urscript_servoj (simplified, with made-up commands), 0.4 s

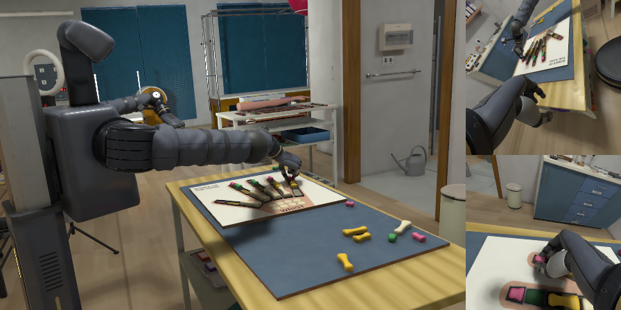R joints 80 8 -90 53 43 -64 104, 759 -38 38, 24 29 -93, 78 -62 1, 3, tips 16 33 124, 16 58 126, 7 44 63, -10 42 56, -22 42 51. L joints 97 70 -91 76 126 -83 -70, 520 410 162, 0 0 -100, -24 97 0, 20, tips 15 -23 125, 15 -71 126, 7 -44 74, -10 -41 66, -21 -39 60. Torso joints 549. Base. Camera -249 -1002 463, 59 77 -23, 78 -62 -8
right: servoj([1.3954, 0.1319, -1.5658, 0.9298, 0.7444, -1.1167, 1.8141])
right: rq_move(246)
right: set_thumb([0.016, 0.033, 0.124])
right: set_index([0.016, 0.058, 0.126])
right: set_middle([0.007, 0.044, 0.063])
right: set_ring([-0.010, 0.042, 0.056])
right: set_little([-0.022, 0.042, 0.051])
left: servoj([1.6980, 1.2240, -1.5956, 1.3335, 2.1938, -1.4421, -1.2239])
left: rq_move(202)
left: set_thumb([0.015, -0.023, 0.125])
left: set_index([0.015, -0.071, 0.126])
left: set_middle([0.007, -0.044, 0.074])
left: set_ring([-0.010, -0.041, 0.066])
left: set_little([-0.021, -0.039, 0.060])
set_torso([0.549])
set_base([0.000, 0.000, 0.0000])

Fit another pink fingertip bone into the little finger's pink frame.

right: servoj([1.4025, 0.1336, -1.5603, 0.9349, 0.7486, -1.1259, 1.8090])
right: rq_move(229)
right: set_thumb([0.016, 0.028, 0.124])
right: set_index([0.016, 0.064, 0.126])
right: set_ring([-0.011, 0.042, 0.056])
right: set_little([-0.021, 0.042, 0.051])
left: rq_move(203)
left: set_thumb([0.015, -0.022, 0.125])
left: set_index([0.014, -0.072, 0.126])
left: set_middle([0.007, -0.043, 0.073])
left: set_ring([-0.010, -0.040, 0.065])
set_base([0.000, 0.000, 0.0004])
